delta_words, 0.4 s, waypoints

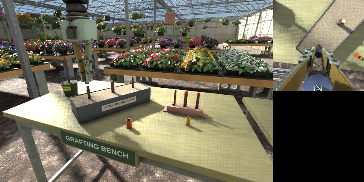R -239 178 661, 0 100 0, 92 0 -38, 18. Camera 1173, -1 36 93, 100 2 0

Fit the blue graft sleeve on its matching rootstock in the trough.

R down 22 tipaway 0 close 18
